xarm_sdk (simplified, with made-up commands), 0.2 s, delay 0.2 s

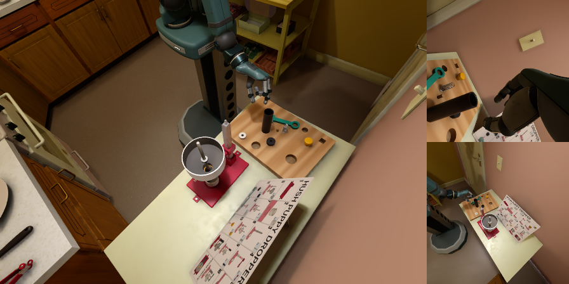R 102 536 202, 30 43 -85, -29 89 35, 20, tips 15 22 124, 15 71 126, 7 44 74. Base. Camera 518 873 788, -26 -46 -85, -76 64 -11
arm.set_servo_cartesian([101.8, 536.0, 202.0, 157.8, 22.9, -171.2])
arm.set_gripper_position(178)
arm.move_thumb(14.9, 22.3, 124.1)
arm.move_index(15.0, 71.1, 125.5)
arm.move_middle(6.6, 43.8, 74.4)
base.move(0.0, 0.0, 0.0)

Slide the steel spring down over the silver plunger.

arm.set_servo_cartesian([55.7, 542.4, 175.4, 161.9, 34.7, -156.9])
arm.set_gripper_position(180)
arm.move_thumb(15.1, 22.2, 124.1)
arm.move_index(15.0, 71.6, 125.5)
arm.move_middle(6.5, 43.8, 73.6)
base.move(-0.1, 0.0, 0.0)
